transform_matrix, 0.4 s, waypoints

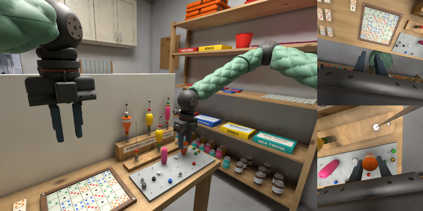R 637 -35 63, 0 0 -100, 5 -100 0, 39. L 568 410 257, 0 0 -100, 5 -100 0, 24. Camera 215 438 401, 77 -58 -25, -60 -80 3
right matrix: 0.999 0.052 -0.002 0.637 0.052 -0.999 -0.001 -0.035 -0.002 0.000 -1.000 0.063; gripper: 0.039
left matrix: 0.999 0.047 -0.001 0.568 0.047 -0.999 -0.004 0.410 -0.001 0.003 -1.000 0.257; gripper: 0.024

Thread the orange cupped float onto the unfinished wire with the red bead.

right matrix: 0.999 0.052 -0.002 0.637 0.052 -0.999 0.000 -0.035 -0.002 0.000 -1.000 0.096; gripper: 0.037
left matrix: 0.999 0.046 -0.001 0.568 0.046 -0.999 -0.003 0.410 -0.001 0.003 -1.000 0.257
